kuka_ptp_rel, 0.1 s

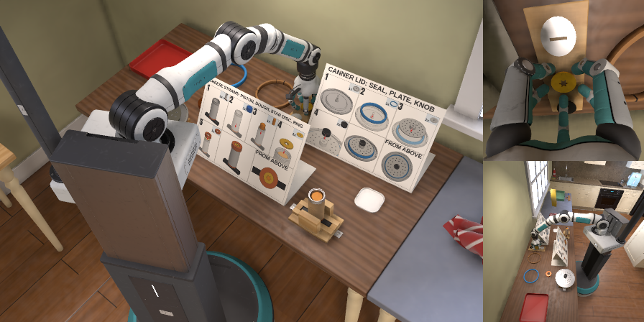R joints 29 82 52 0 46 -35, 652 -324 33, 0 0 -100, 99 10 0, 55, tips 0 -35 146, 33 -11 147, 21 28 146, -21 29 146, -33 -11 146. Torso joints 861. Base. Camera -732 -573 1483, 58 23 -78, 26 -96 -9

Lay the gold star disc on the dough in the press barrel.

GRIP(48.8)
SET_thumb({thumb_x 0.0, thumb_y 3.8, thumb_z 0.1})
SET_index({index_x -3.4, index_y 1.8, index_z 0.2})
SET_middle({middle_x -1.7, middle_y -2.7, middle_z 0.3})
SET_ring({ring_x 2.2, ring_y -3.5, ring_z -0.1})
SET_little({little_x 2.7, little_y 1.8, little_z 0.2})
